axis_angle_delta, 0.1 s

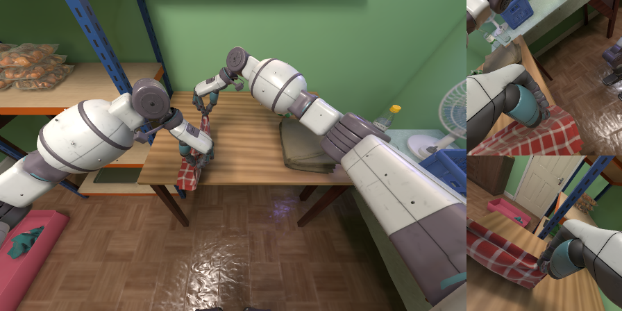R 828 125 922, 0 18 -98, -1 98 18, 0, tips 18 53 153, 30 61 154, 6 68 152. L 551 129 913, 0 18 -98, 2 98 18, 0, tips 20 -48 152, 26 -69 154, 5 -68 153. Base. Head 0 52. Camera 212 0 1384, 62 0 -78, 0 -100 0

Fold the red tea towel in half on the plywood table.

right position: 0.0 -2.1 -1.9; rotation: 1.00 -0.01 -0.01 1.5; thumb: 0.8 3.4 -1.6; index: -0.1 -2.4 -1.2; middle: 0.1 -0.7 -0.3
left position: 0.0 -2.1 -1.8; rotation: 0.96 -0.29 0.00 1.5; thumb: 0.6 -3.2 -1.4; index: 0.3 2.3 -1.0; middle: 0.1 1.0 -0.5
